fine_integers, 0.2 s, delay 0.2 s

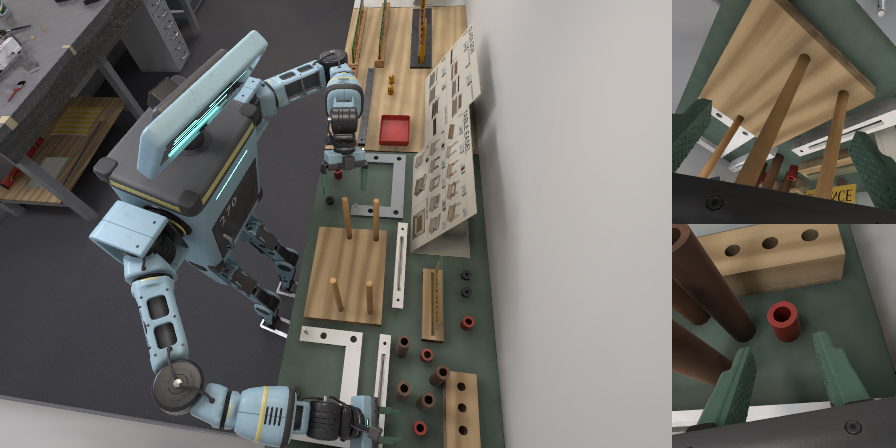R 693 -404 81, 73 22 -64, 29 -96 0, 47. L 381 148 215, 11 -49 -87, 78 58 -23, 110. Base. Camera 655 -449 1084, -25 46 -85, 94 34 -9
69348,-40374,8110,-27077,-4037,-12653,4669,38115,14759,21464,11727,25020,-5876,11000,0,0,0

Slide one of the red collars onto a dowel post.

72460,-39420,5445,-27079,-4047,-12639,4669,38141,14750,21475,11726,25020,-5877,11000,7,1,1
